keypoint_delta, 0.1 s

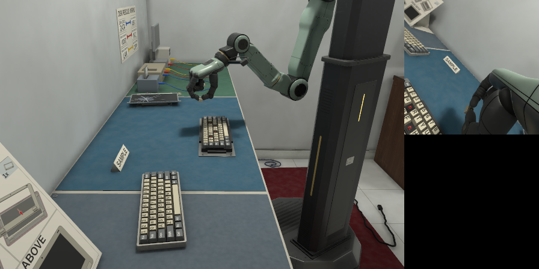R -12 375 1168, -19 98 -8, -91 -21 -36, 3, tips 23 40 129, 24 69 132, 8 54 76, -14 52 67. Base. Camera 505, 0 41 91, 100 0 0

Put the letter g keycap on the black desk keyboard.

R501509480517502511529507507t500506497i501494496m500499501r500500500 B500500500
